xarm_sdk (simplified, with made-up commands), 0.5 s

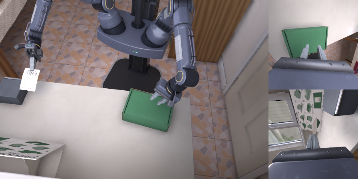R 610 -341 909, 86 48 -17, -15 -9 -98, 0. L 559 300 941, 4 -41 -91, -5 -91 40, 30. Base. Camera 1107 352 1790, -55 -16 -82, -36 93 5
right.set_servo_cartesian([609.5, -341.5, 909.3, -100.0, -0.1, -60.7])
right.set_gripper_position(0)
left.set_servo_cartesian([559.4, 300.2, 941.3, 156.1, -3.4, -1.8])
left.set_gripper_position(232)
base.move(0.0, 0.0, 0.0)

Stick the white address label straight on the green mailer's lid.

right.set_servo_cartesian([602.3, -188.1, 911.2, -100.2, 0.7, -62.7])
left.set_servo_cartesian([580.9, 364.2, 925.8, 164.8, 0.0, 5.0])
base.move(0.1, 0.0, 0.0)
